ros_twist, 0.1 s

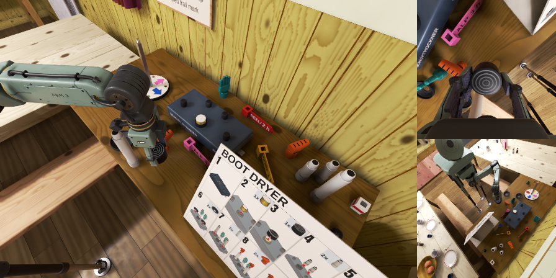R 673 35 145, 2 1 -100, -72 -70 -2, 56. Base. Camera 585 -284 647, 39 41 -82, 74 -67 2

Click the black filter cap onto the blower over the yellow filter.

twist: {linear: {x: 0.000, y: 0.000, z: 0.000}, angular: {x: 0.00, y: 0.00, z: 0.00}}
gripper: {position: 0.046}
cmd_vel: {linear: {x: 0.210, y: 0.007}, angular: {z: 0.05}}
